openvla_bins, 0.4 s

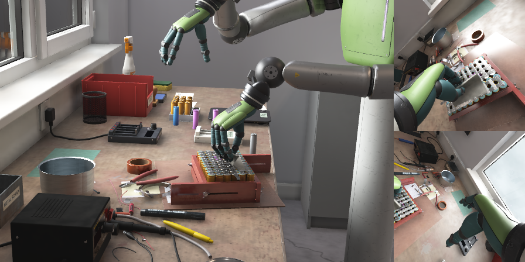R -23 -192 1560, -3 96 27, -86 12 -50, 96, tips 15 -12 123, 21 106 124, 4 106 125, -13 107 122, -28 104 102. L 76 56 1413, 5 96 28, 99 -9 12, 0, tips 15 -39 124, 20 -52 125, 4 -51 125, -13 -48 122, -28 -49 110. Camera 529, 3 -96 -27

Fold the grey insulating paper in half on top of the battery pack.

128 128 128 128 128 128 255 128 128 128 128 128 128 128 128 128 128 128 128 128 128 128 76 128 121 126 115 174 0 128 128 128 128 128 128 128 128 128 128 128 128 128 128 128
